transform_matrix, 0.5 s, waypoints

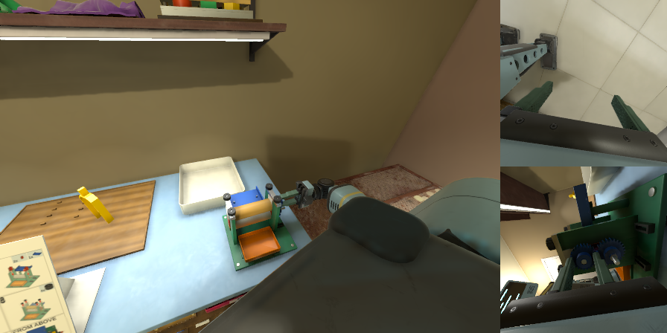R 405 -415 943, 26 97 0, 0 0 -100, 35. L 13 323 417, -1 0 -100, 2 100 0, 110. Base. Camera 100 -49 1447, 67 -46 -59, -57 -82 0
right matrix: 0.965 0.003 0.261 0.405 -0.261 -0.004 0.965 -0.415 0.004 -1.000 -0.003 0.943; gripper: 0.035
left matrix: -1.000 0.017 -0.009 0.013 0.017 1.000 -0.005 0.323 0.009 -0.005 -1.000 0.417; gripper: 0.110
base: 0.000 0.000 0.000

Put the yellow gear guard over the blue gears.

right matrix: 0.959 -0.098 0.264 0.410 -0.273 -0.092 0.958 -0.462 -0.070 -0.991 -0.115 0.946
left matrix: -1.000 0.017 -0.009 0.013 0.017 1.000 -0.005 0.324 0.009 -0.005 -1.000 0.417
